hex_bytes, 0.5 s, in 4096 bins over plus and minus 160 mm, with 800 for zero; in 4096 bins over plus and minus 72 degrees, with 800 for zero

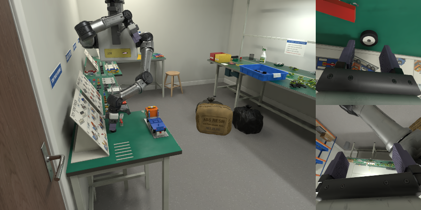R -154 142 1527, 43 89 -14, -20 25 95, 94. L -302 634 1124, -19 98 -6, 29 0 -96, 54. Base. Camera 674, 0 40 92, 100 1 0

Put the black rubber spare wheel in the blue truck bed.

8008008008008008000008368018FE8007FF7F2DA4800800800
